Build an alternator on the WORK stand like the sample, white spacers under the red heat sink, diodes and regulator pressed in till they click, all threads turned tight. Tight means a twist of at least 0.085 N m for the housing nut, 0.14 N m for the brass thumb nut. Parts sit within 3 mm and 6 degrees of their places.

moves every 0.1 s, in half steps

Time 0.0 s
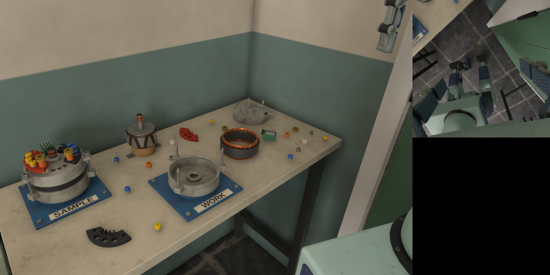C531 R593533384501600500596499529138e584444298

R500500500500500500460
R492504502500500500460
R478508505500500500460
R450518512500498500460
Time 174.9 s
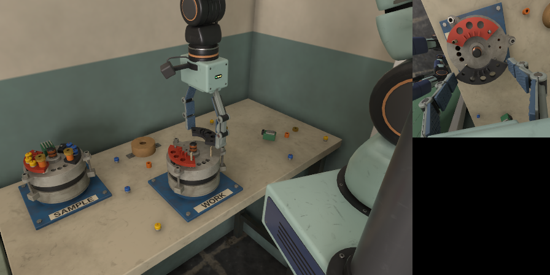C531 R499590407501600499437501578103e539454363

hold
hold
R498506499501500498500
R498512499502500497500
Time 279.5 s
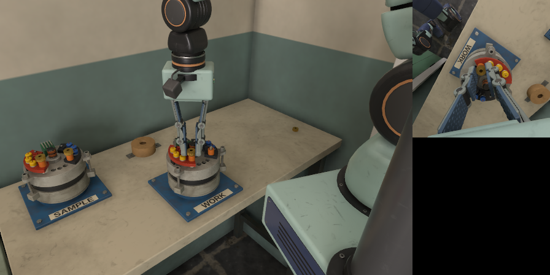C531 R492589390500600500400500506019e540452359

R501500498500506500500
R501500498500538500500e490500489
R501502498500574500500
R501502498500598500500
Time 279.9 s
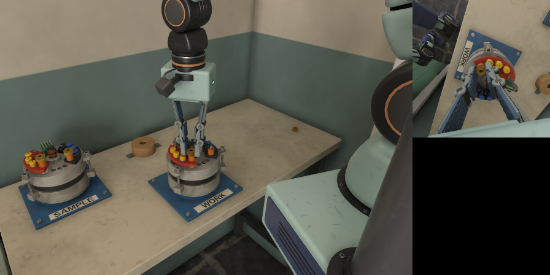C531 R492589390500600500405500532019e539451357

R501502498500610500500
R500502500500612500500
R500502500500612500500
R500502500500612500500e482502479
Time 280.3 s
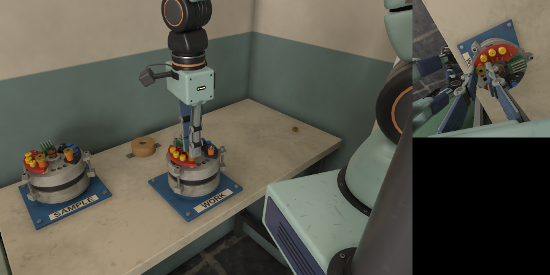C531 R492589390501600500460501591019e536451354

R500502500500614500500
R500502500500616500500
R499502502500616500500
R499502502500614500500
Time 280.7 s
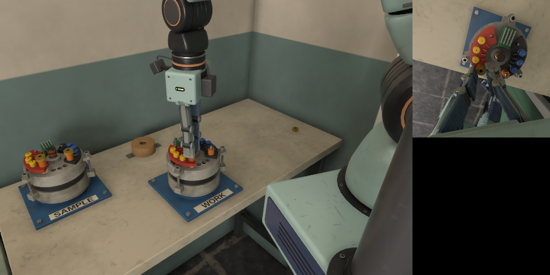C531 R492589390501600499542500591019e533452350

R499502502500612500500
R499502502500614500500e480504476
R499502502500616500500
R499502502500612500500
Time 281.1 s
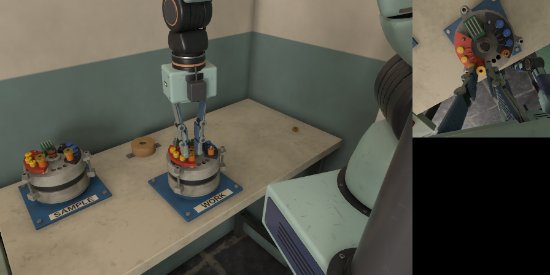C531 R492589390501600499596500528019e529453345

R501502503501614498500
R501502503501614498500
R501502503501614498500e473510471
R501500503501614498500
